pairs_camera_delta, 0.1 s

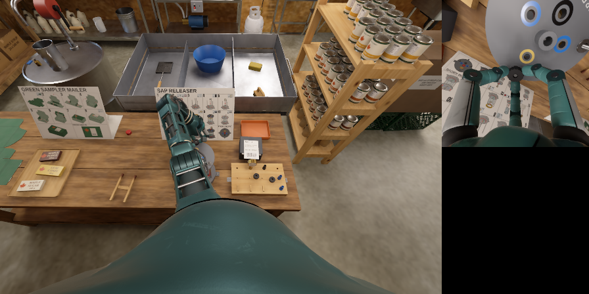R -116 -28 846, 0 53 85, -100 6 -4, 25, tips 0 -22 150, 19 11 151, -15 9 151. Base. Head 1 57. Camera 900, 0 -54 -84

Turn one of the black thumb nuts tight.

position x=+0 y=+0 z=-1 rotation rx=-0.5 ry=+2.2 rz=+3.4 grip=-1 thumb thumb_x=+0 thumb_y=+0 thumb_z=+0 index index_x=+0 index_y=+0 index_z=+0 middle middle_x=+0 middle_y=+0 middle_z=+0 | base forward=+0 left=+0 turn_left=+0.0
